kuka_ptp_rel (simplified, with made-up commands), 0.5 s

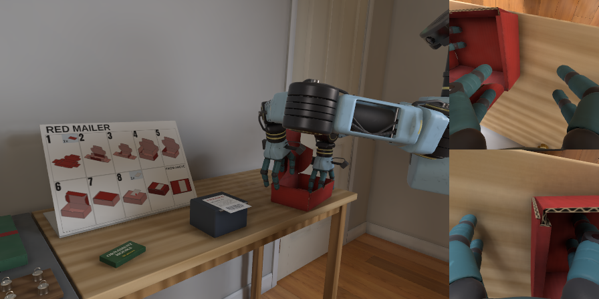R joints 86 42 -98 111 83 -82 -20, 422 -132 15, 0 -2 -100, 1 100 -2, 112, tips 19 -66 131, 19 66 131, -19 66 131, -19 -66 131. L joints 104 55 -104 109 108 -69 -40, 458 146 111, 3 -33 -94, 2 94 -33, 79, tips 19 48 131, 19 -47 131, -19 -47 131, -19 48 131. Torso joints 575. Base. Camera 11 989 361, 62 -77 -18, -78 -63 4

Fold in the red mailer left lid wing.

R: PTP_REL {A1 0.01, A2 -0.05, A3 0.01, A4 -0.09, A5 0.04, A6 -0.02, A7 -0.04}
R: GRIP(101.0)
L: PTP_REL {A1 1.64, A2 -9.21, A3 -2.12, A4 -1.45, A5 -10.09, A6 5.95, A7 8.46}
L: GRIP(79.1)
